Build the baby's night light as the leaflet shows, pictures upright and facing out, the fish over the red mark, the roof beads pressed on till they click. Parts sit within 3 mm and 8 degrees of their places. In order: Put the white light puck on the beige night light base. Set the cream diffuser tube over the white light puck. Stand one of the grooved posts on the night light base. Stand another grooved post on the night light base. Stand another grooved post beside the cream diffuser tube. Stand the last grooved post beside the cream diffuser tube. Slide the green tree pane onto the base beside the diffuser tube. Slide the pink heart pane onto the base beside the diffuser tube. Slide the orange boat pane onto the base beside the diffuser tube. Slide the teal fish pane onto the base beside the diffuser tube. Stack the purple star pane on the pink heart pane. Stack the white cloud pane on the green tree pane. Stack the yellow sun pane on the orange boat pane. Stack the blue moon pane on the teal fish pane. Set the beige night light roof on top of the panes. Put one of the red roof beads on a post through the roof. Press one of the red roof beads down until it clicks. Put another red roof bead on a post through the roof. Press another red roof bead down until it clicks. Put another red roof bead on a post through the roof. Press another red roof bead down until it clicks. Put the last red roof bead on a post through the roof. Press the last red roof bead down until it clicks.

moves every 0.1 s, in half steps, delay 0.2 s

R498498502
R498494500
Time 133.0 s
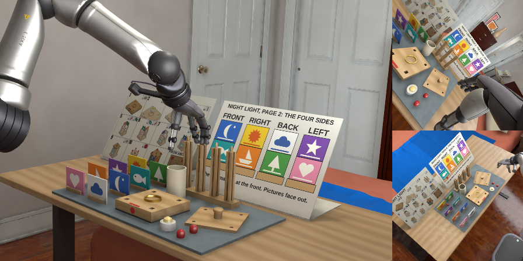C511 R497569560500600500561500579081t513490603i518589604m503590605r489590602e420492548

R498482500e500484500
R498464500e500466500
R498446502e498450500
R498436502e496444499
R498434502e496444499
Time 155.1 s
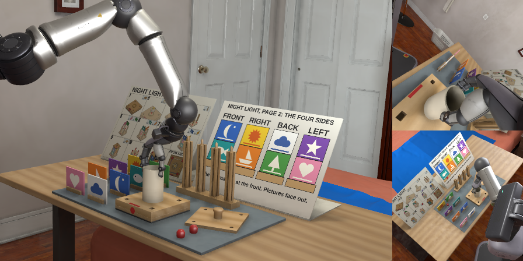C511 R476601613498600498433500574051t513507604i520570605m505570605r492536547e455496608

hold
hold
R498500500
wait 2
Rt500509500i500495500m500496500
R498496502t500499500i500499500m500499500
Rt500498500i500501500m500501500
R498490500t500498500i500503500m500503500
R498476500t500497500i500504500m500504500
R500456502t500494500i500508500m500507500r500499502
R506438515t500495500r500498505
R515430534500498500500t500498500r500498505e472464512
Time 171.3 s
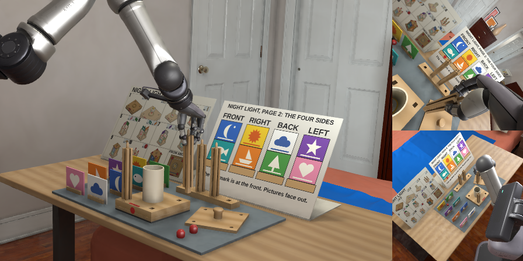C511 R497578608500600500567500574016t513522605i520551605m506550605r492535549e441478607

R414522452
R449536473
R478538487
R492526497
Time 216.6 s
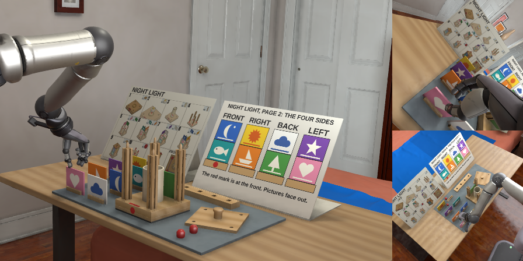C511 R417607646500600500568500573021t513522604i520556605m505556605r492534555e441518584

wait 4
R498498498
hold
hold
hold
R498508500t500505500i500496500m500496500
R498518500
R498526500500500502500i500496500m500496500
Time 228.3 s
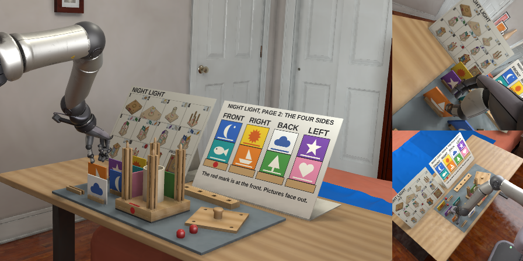C511 R430607661499600500568501574020t512523605i520556606m506556605r491533556e435515588

R498528500i500493499m500495500
R500526500t500505500i500493499m500495500
R500518500t500505500i500494500m500495500
Rt500505500i500495500m500495500
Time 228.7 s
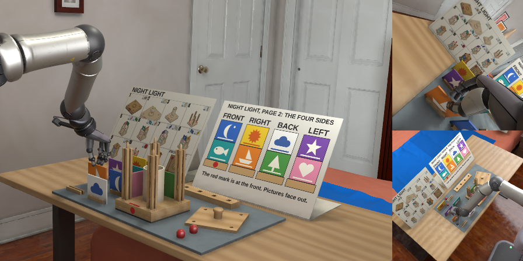C511 R430610661500600500568500573007t512529605i520548605m506550605r491533556e435518589

Rt500506500i499496500m500495500
Rt500502499i499498499m500499500
Rt501507497i499496498m499499498r500501499
Rt501509497i499495498m499498498r501500497
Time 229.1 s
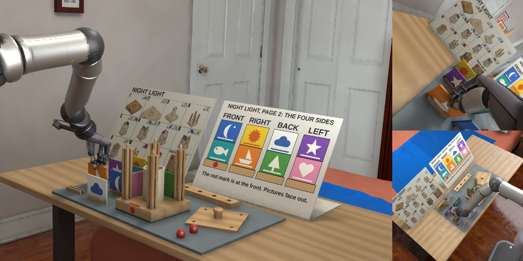C511 R430611661500600501568499573001t512531606i521545606m506545606r491533556e434518590

Rt501510497
Rt501509497r500500498
Ri499498499r500500498
hold
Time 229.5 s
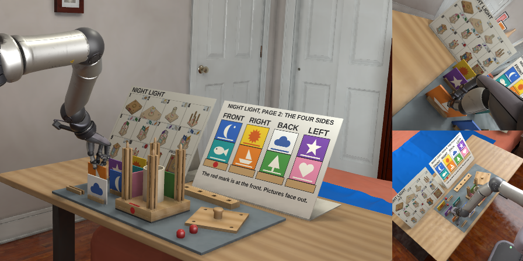C511 R430611661500600501568499573000t512531605i520543606m505545604r492534552e434518590

R498490500r500500498
R498470500
R498444498
R500420498500498500500r500501498
R505396493500494500500e517432464
R512374486500488500500e523418447
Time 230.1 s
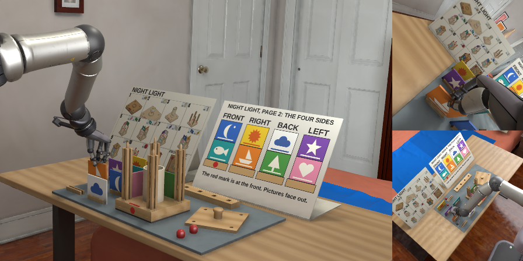C511 R430606661500600501568499573000t512531605i520543606m505545605r492534550e435513588

R524358471500478500500e535412422
R536352457498468500500e544414399
R553360439498454500500
R567374424500442500500
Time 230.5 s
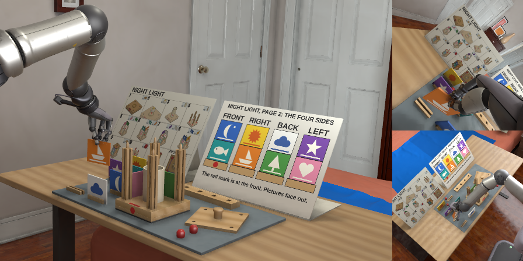C511 R433586659500600501562499578000t511531605i520542606m505546605r492535549e440500577

R578394414500432500500
R586416407500426500500e565520339
R590434405500424500500e561554347
R592448402502420500500e555584362
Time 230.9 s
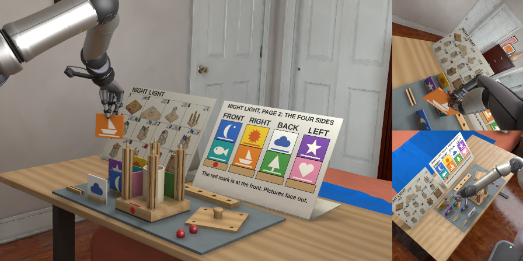C511 R444566646500600500534500594000t511531605i520542606m505546605r492535549e451494553

R599456399502418500500i500499499m500496498r500501499e540588382
R604462391500414500500e526580411
R607462385500410500500
R609464384500406500500
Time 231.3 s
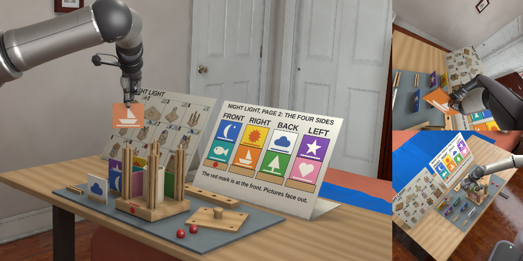C511 R458558633500600500496500600000t511531605i520542606m505546605r492535548e457504536

R607472385500408500500
R588506403500422502500
R567542426500440502500
R538564457498464502500
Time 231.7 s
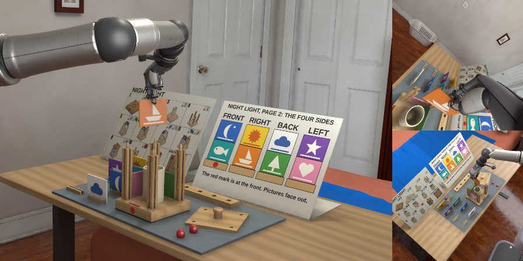C511 R476553614500600500448500585000t511531605i520542606m505546605r492536548e459512529

R517562478498482500500
R503542492
hold
hold
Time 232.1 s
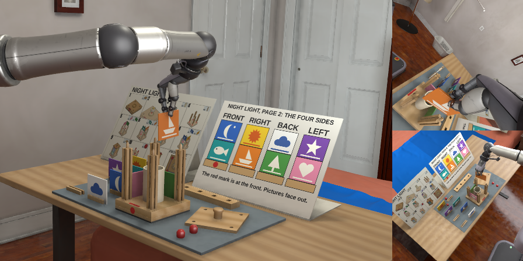C511 R485561605499600501427499568000t511531605i520542606m505546605r492536548e460515532

hold
hold
R495506495509516495500t503509497
R491512493519530491500
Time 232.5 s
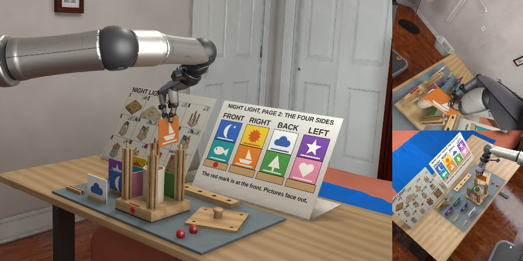C511 R485563605499600500427499568000t511531605i520542606m505546605r492536548e460516532

R489516490521534491500
R489516490519526493500
R491518495515516492500
R490520497513508492500
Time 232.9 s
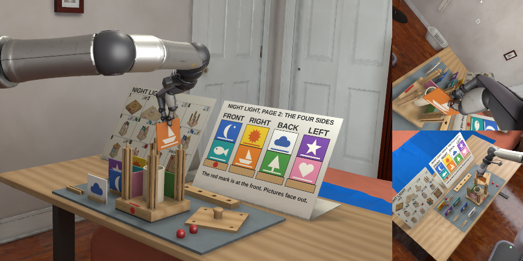C511 R484565604504600509437496578000t512531605i520542606m505546605r492536548e460518523

R491516495507502495500
R489508490500500502500
R493502493491500509500
R496500499486500512500
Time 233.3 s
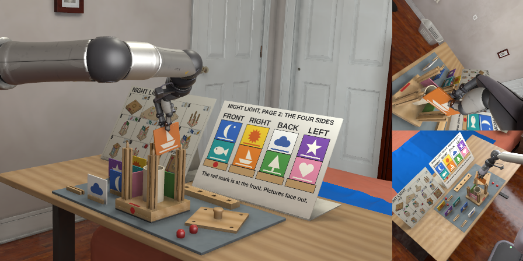C511 R483569603508599514441493580000t512531605i520542606m505546605r492536548e459520516

R503502506484500514500
R507506511484500514500
R509512511488500511500
R508516513493500507500
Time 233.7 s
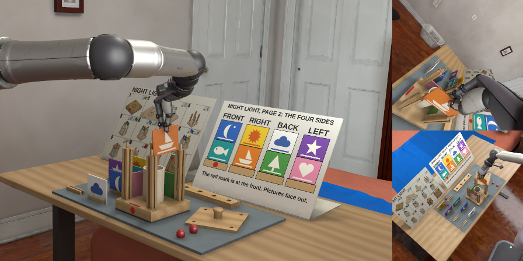C511 R483569603501600507441495581000t512531605i520543606m505545605r492536548e459519519

R505512509
hold
hold
hold
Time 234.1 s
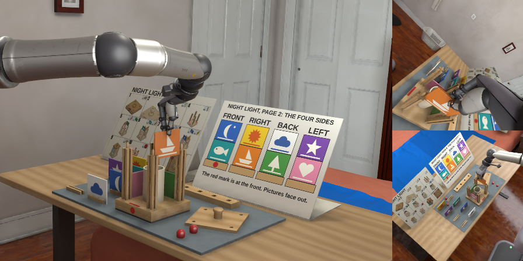C511 R485572604497600503441496581000t512531605i520543606m505546605r492536548e460519526

R500498500502496500500
R500498502502492500500
hold
hold
R498498500500500500500
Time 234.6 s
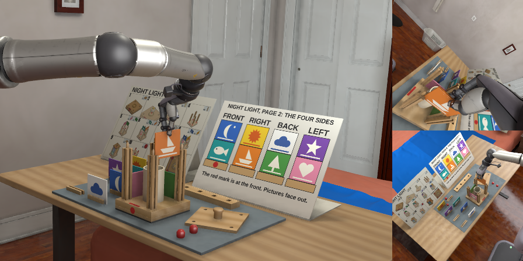C511 R485572604497600504439495579000t512532605i520543606m505545605r492536548e460519526

hold
hold
hold
hold
